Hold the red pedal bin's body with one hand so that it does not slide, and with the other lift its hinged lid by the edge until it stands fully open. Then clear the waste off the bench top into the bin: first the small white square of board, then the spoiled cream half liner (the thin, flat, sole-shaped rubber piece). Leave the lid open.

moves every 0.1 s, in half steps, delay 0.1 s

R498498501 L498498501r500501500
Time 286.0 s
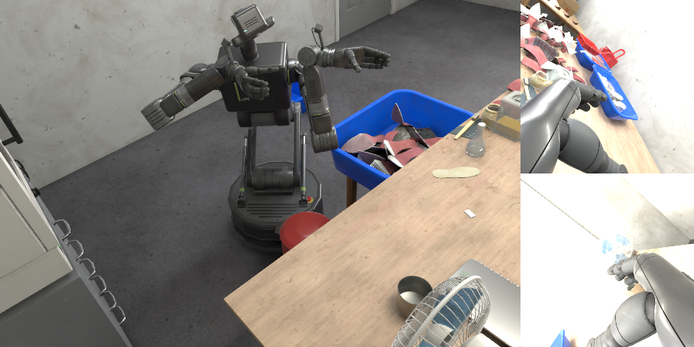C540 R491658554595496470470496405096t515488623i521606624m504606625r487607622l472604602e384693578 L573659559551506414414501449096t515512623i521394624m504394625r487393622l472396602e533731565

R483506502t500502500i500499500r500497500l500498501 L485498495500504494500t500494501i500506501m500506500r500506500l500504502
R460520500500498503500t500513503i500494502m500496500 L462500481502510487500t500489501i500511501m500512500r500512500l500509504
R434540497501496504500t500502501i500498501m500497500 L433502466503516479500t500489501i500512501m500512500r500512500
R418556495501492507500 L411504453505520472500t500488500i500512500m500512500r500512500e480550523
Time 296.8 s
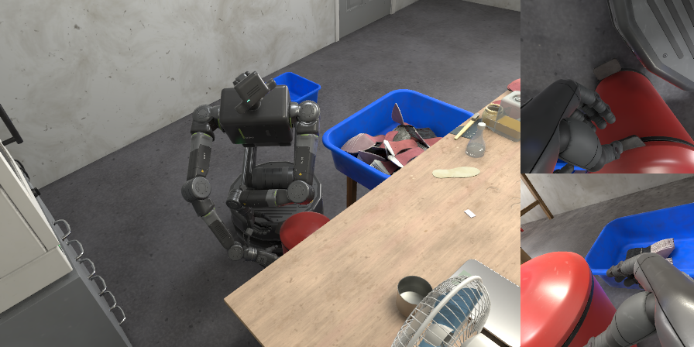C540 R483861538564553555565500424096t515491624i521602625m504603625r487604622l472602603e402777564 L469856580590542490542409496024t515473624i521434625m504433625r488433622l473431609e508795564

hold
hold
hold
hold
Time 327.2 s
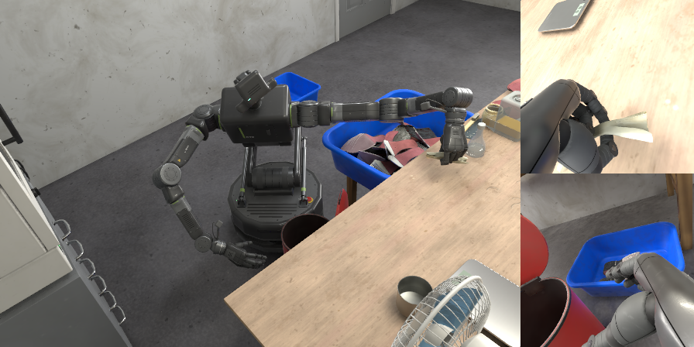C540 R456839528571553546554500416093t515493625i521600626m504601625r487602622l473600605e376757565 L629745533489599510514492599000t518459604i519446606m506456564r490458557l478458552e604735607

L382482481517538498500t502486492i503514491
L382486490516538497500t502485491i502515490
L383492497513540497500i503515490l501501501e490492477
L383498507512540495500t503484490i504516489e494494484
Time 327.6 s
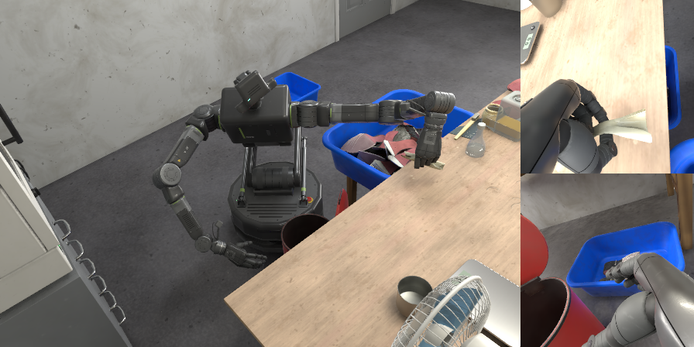C540 R456839528571553546554500416093t515493625i521600626m504601625r487602622l473600605e376757565 L603742529497597524541479589000t518458604i519446606m506455563r490457556l478458551e602733600

L384504514510540496500e498496489
L384510522509540495500t503483489i504517488e499502490
L382514527508540493500e499502490
L386518534506540495500e499502493
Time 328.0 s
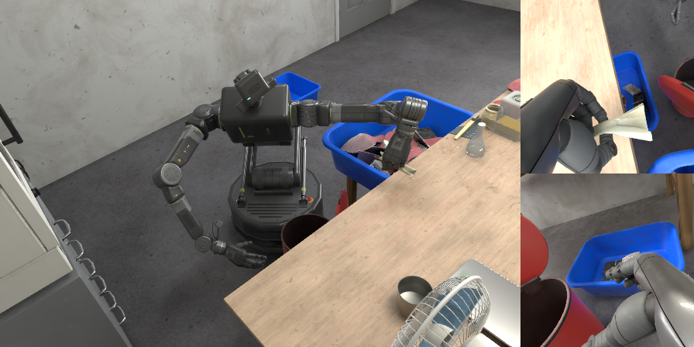C540 R456839528571553546554500416093t515493625i521600626m504601625r487602622l473600605e377757566 L584744532508595529560472575000t518458604i519446606m506455563r489457557l478459552e601733599

L386520540505540493500t503482488i504518487e499500493
L388524545505540493500e499502490
L388528548505538493500t504481487i505519486l500500499e497500484
L392532550505538493500e496498480
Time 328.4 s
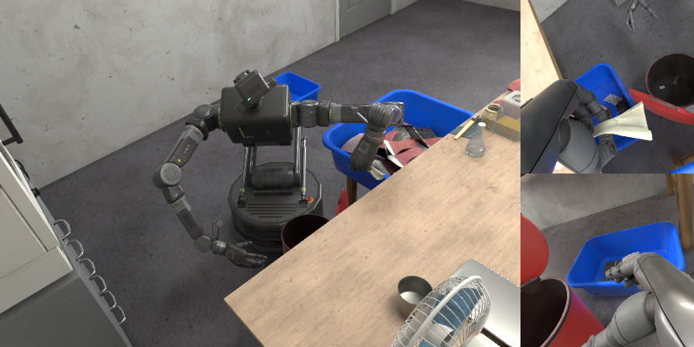C540 R456839528571553546554500416093t515493625i521600626m504601625r487602622l473600605e376757565 L562748540521593529576466555000t518457604i519446606m506455563r489457557l478459552e601733597

L390532554503538492500e490492474
L393532554505538490500e485490462
L390536554508538491500e476486449
L392536553509538489500
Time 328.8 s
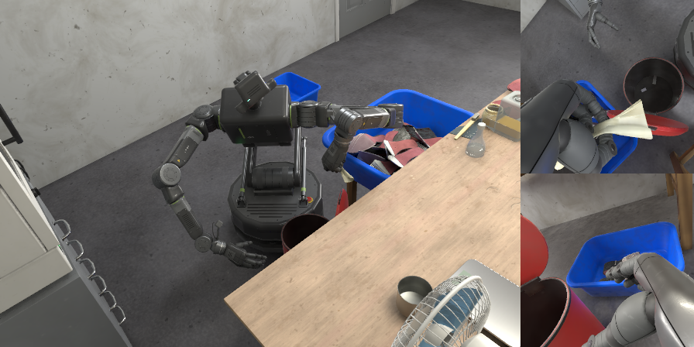C540 R456839528571553546554500416093t515493625i521600626m504601625r487602622l473600605e376757565 L542755550535591524585459532000t518457604i519446606m506455563r490457556l478459551e599732592

L395536550509538489500
R500498503 L395538550511538488500
L398542547512536487500e431482406
L402544546512534484500e417484403
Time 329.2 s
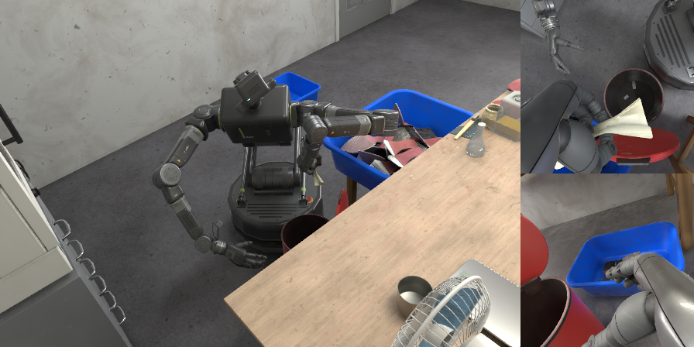C540 R456839528571553546554500416093t515493625i521600626m504601625r487602622l473600605e376757565 L522763559548585519586450507000t518457604i519446606m506455563r490457556l478459551e591729578

L408548544511534482500e405488405
L415554543511534482500e394498410
L421562543508534482500
L429574544507532481500
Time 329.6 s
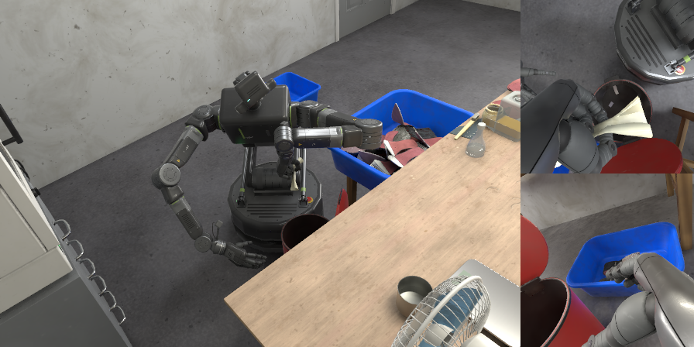C540 R456839528571553546554500416093t515493625i521600626m504601625r487602622l473600605e376757565 L504773567563577512577439482000t518457604i519446606m506455563r490457556l478459551e572726559

L436584546503534479500
L449594545498534480500
L459602544497536481500e382550460
L472610538498536483500e393558472
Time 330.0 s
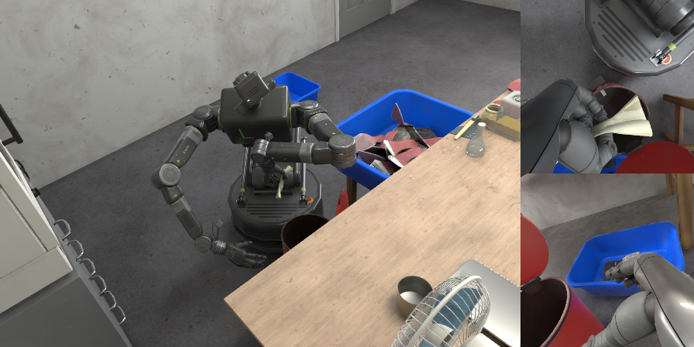C540 R455839528571553546554500416093t515493625i521600626m504601625r487602622l473600605e376757565 L493790575575566497561429465000t518457604i519446606m506455563r490457556l478459551e547731545

L482614531498536483500e405566483
L499616523501536486500e428574494
L512614511504538489500
L529610496509536489500
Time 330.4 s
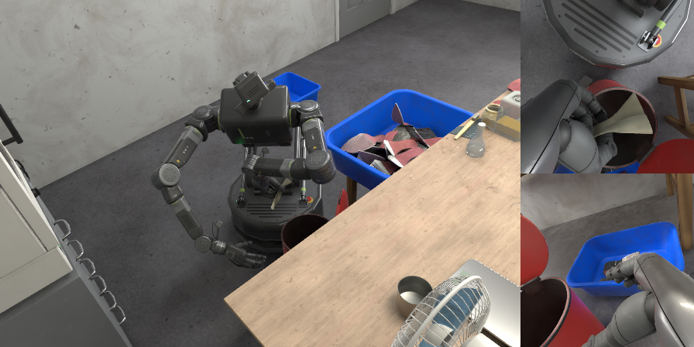C540 R455839528571553546554500416093t515493625i521600626m504601625r487602622l473600605e376757565 L490812580579557478542423452000t518457604i519447606m506455563r490457556l478459551e527744542

L541608483513536491500
L552598468519534491500
L559588458522534491500e534534508
L564576449523530493500e539520508
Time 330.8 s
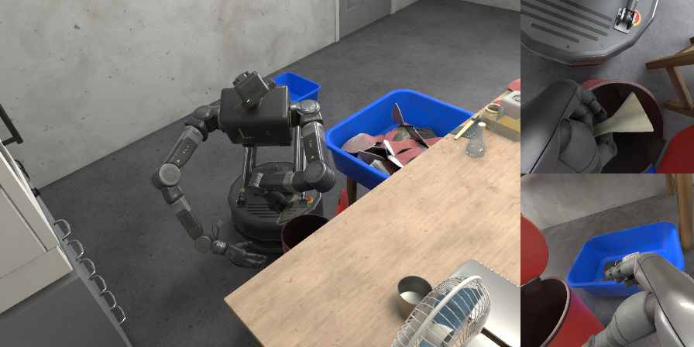C540 R455839528571553546554500416093t515493625i521600626m504601625r487602622l473600605e376757565 L499834575576554464522427436000t518457604i519447606m506455563r490457556l478459551e526757543

L564564449524528494500e541514507
L551544458520520496500
L534528472514514498500
L517512485
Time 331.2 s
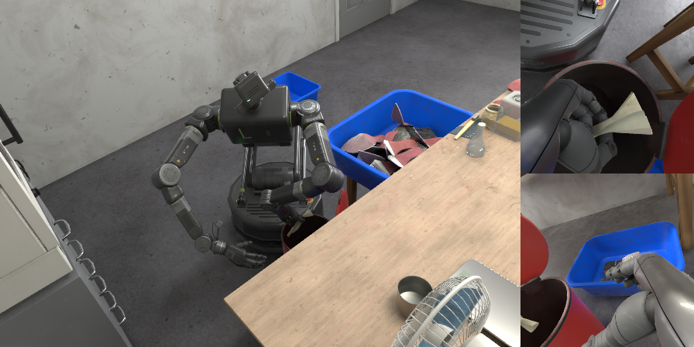C540 R456839528571553546554500416093t515493625i521600626m504601625r487602622l473600605e376757565 L510846566572556460507437423000t518457604i519447606m506455563r490457556l478459551e533760544

L506502495t504485491i504517488m500500499r500500499l500499500
Lt503489494i503513491m500499498r500499498l500499499
Lt503493497i502509494
Lm500500499
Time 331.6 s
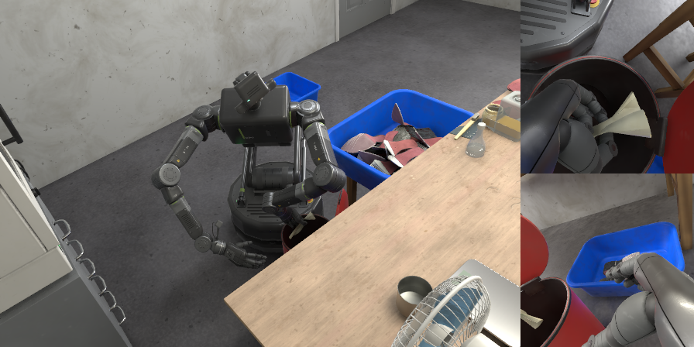C540 R455839528571553546554500416093t515493625i521600626m504601625r487602622l473600605e376757565 L511847564572557460506438422000t518458604i519447607m506454562r490457555l478458550e535761545

Lm500501500
hold
L501498502
Lm500500501r500500501l501500501
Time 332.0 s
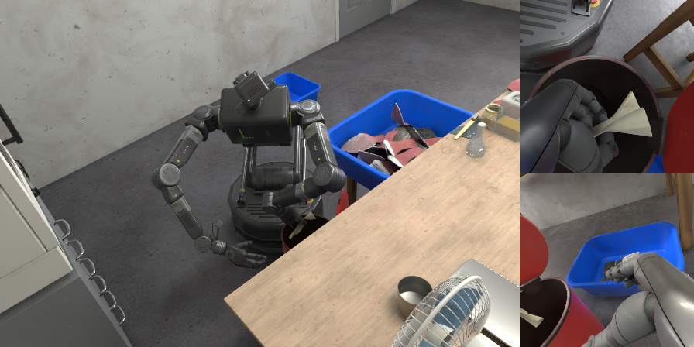C540 R455839528571553546554500416093t515493625i521600626m504601625r487602622l473600605e376757565 L511847564572557460506438422000t519458605i519446607m506455562r490456555l478458550e535761545

hold
hold
Lt501496498i501505497
Lt499500500i500501500m500500499r500500499l500500499
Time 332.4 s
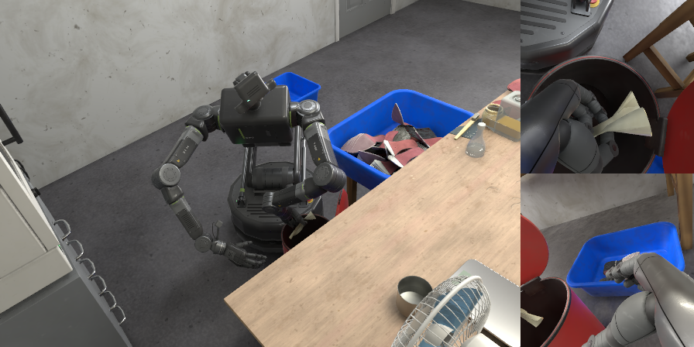C540 R456839528571553546554500416093t515493625i521600626m504601625r487602622l473600605e376757565 L511847564572557460506438422000t519458605i519446607m506455562r490456556l478458551e535761545

Lt500501500i500499500
Lt500501500i500499500
Lt501502499i500498499
Lt501503500i500498499
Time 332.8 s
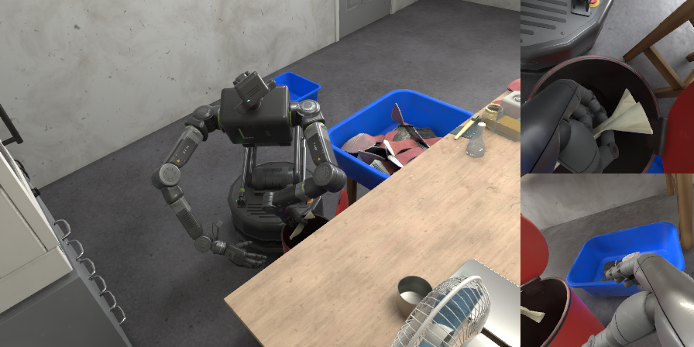C540 R456839528571553546554500416093t515493625i521600626m504601625r487602622l473600605e376757565 L511847564572557460506438422000t518461605i519444607m506455562r490456555l478458550e535761545

Lt500510501i499490500m500501505r500502504l500500503
Lt498518501i498486501m500502507r500501503l501503504
Lt497524501i498483501m500501507r500502507l501502504
Lt497525503i497483505r500501503l501502506
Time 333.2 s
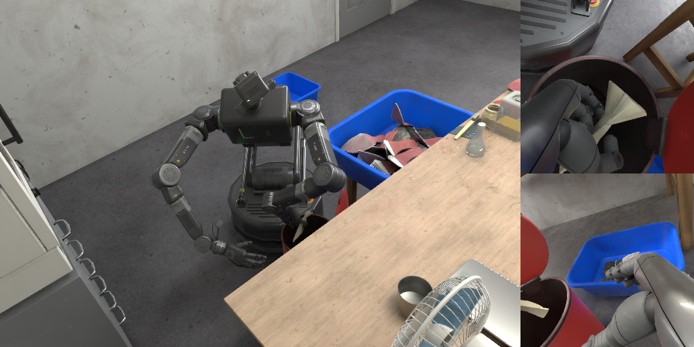C540 R455839528571553546554500416093t515493625i521600626m504601625r487602622l473600605e376757565 L511847564572557460506438422015t518474606i517433608m506456567r490458558l478460553e535761545

Lt497517511i498482513m500500506r500503504
Lt499509513i499487513r500502503
Lt499501511i500493509r500501503l500500502
Lt500499505
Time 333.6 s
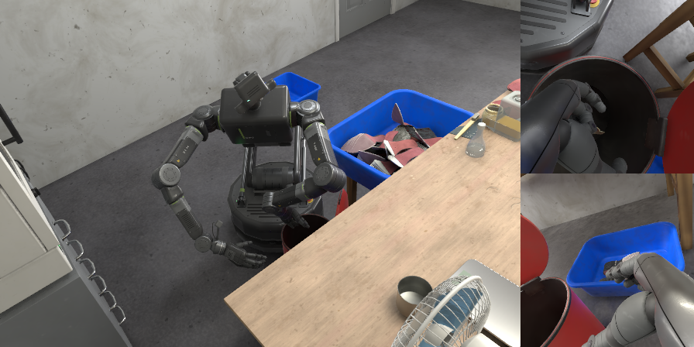C540 R455839528571553546554500416093t515493625i521600626m504601625r487602622l473600605e376757565 L511847564572557460506438422046t515495618i515412621m506457573r490461563l478461558e535761545

Lt499498502m500500501r500500502l500500501
Lt500499500r500499502
Lt500501500l501500501
hold
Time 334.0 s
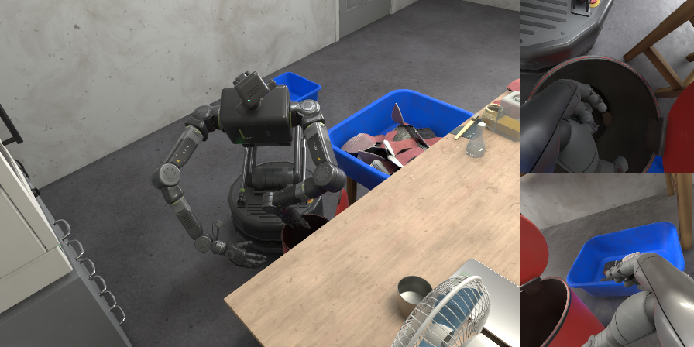C540 R455839528571553546554500416093t515493625i521600626m504601625r487602622l473600605e376757565 L511847564572557460506438422044t515493621i515412623m506457574r490460566l478461559e535761545

hold
L501496502t499501500
L499484498
L493464495
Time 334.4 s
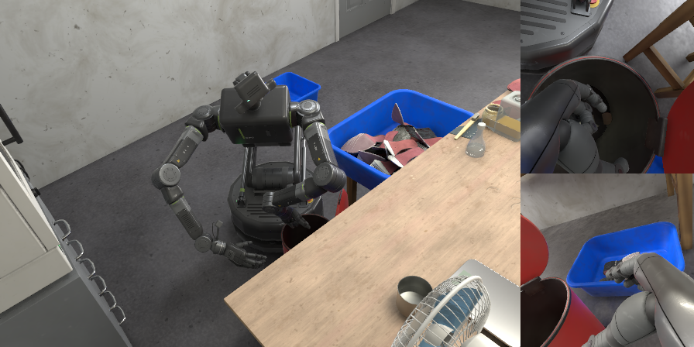C540 R455839528571553546554500416093t515493625i521600626m504601625r487602622l473600605e376757565 L512846565572557460506438422045t515494621i515412623m506457574r490460566l479461560e535761545

L488438492
L481416490
L479402489e496440490
L478398487e495436491
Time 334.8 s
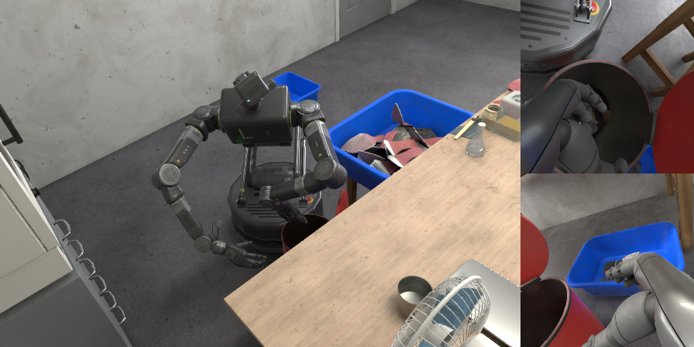C540 R456839528571553546554500416093t515493625i521600626m504601625r487602622l473600605e376757565 L508831562571557460506438422045t514494621i515412623m506457574r490460566l479461560e536751543

L482408489e496444495
L485426492
L490454495
L496478498
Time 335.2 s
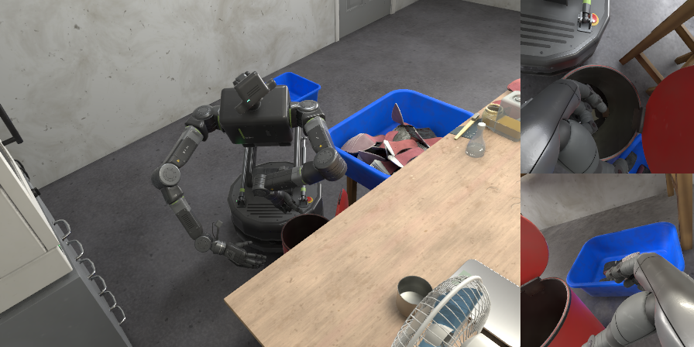C540 R455839528571553546554500416093t515493625i521600626m504601625r487602622l473600605e376757565 L505817561571558460506438422045t514494621i515412623m506457574r490460566l479461560e536743542

hold
hold
hold
hold
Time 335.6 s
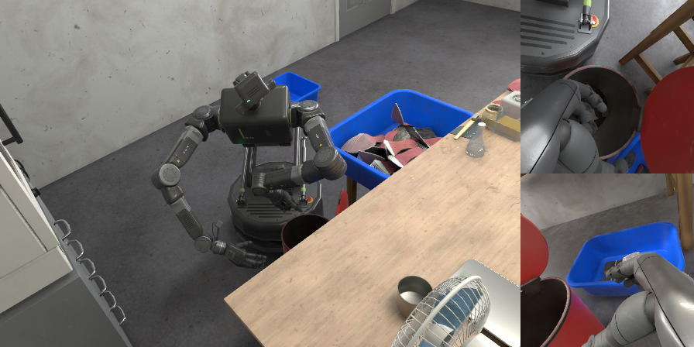C540 R456839528571553546554500416093t515493625i521600626m504601625r487602622l473600605e376757565 L505816560572557460506438422045t514494621i515412623m506457574r490460566l479461560e536741542

hold
hold
hold
hold
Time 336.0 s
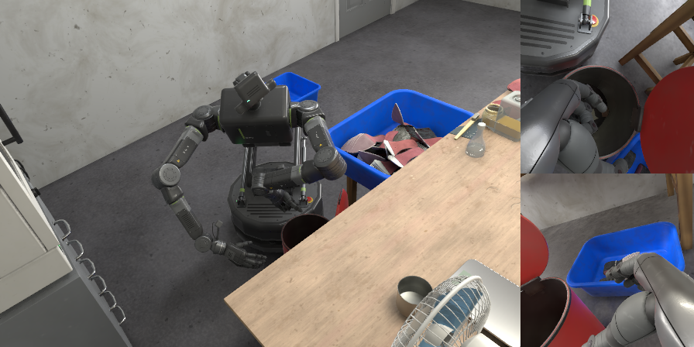C540 R456839528571553546554500416093t515493625i521600626m504601625r487602622l473600605e376757565 L505816560572557460506438422045t514494621i515412623m506457574r490460566l479461560e536741542

hold
hold
hold
hold
